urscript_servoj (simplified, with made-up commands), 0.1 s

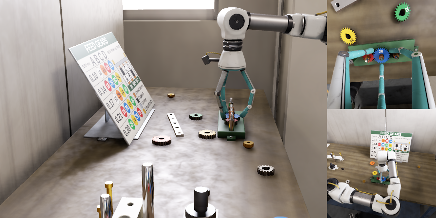R joints 94 147 -83 115 -87 96 -39, 60 -601 937, 0 0 -100, -99 -13 0, 57, tips 0 -33 199, 29 18 199, -32 19 199. Torso joints 296. Base. Camera 1004 273 1324, -59 -76 -28, -79 61 -1
servoj([1.6339, 2.5593, -1.4413, 2.0084, -1.5106, 1.6670, -0.6818])
rq_move(172)
set_thumb([0.000, -0.033, 0.199])
set_index([0.029, 0.018, 0.199])
set_middle([-0.032, 0.019, 0.199])
set_torso([0.296])
set_base([0.000, 0.000, 0.0000])

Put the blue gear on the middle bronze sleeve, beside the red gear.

servoj([1.5937, 2.5468, -1.3245, 1.9872, -1.4423, 1.7410, -0.6775])
rq_move(167)
set_thumb([0.000, -0.035, 0.199])
set_index([0.031, 0.019, 0.199])
set_middle([-0.034, 0.019, 0.199])
set_base([0.000, 0.000, 0.0002])
